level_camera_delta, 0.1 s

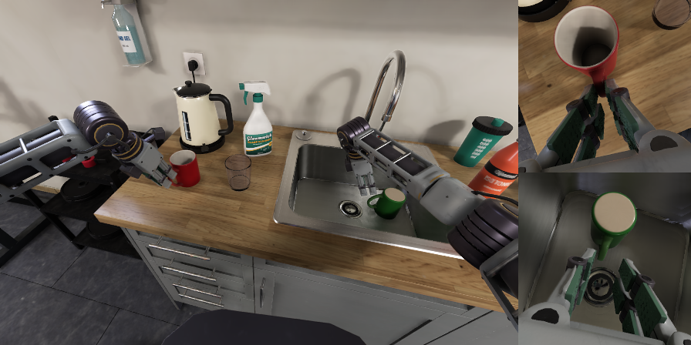R 385 564 569, 43 90 -10, -23 0 -97, 36. L -267 430 469, 16 92 36, 92 -1 -39, 14. Camera 684, 0 66 75, 100 0 0

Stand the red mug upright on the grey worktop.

R503503500 L499501500500500501522
